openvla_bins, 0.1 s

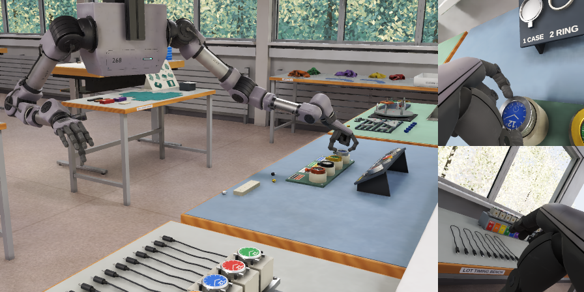R -396 16 1452, 45 87 -22, 33 -39 -86, 96, tips 15 -12 123, 26 105 124, 5 106 125, -16 106 122, -40 102 103. L 505 23 2011, 0 97 25, -98 4 -17, 28, tips 14 -17 109, 23 -75 110, 5 -45 63, -12 -43 56, -28 -40 51. Base. Camera 563, 1 -97 -24

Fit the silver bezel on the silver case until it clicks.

128 128 128 128 128 128 255 128 128 128 128 128 128 128 128 128 128 128 128 128 128 128 128 129 128 128 128 128 35 128 128 128 128 128 128 128 128 128 128 128 128 128 128 128 128 128 128
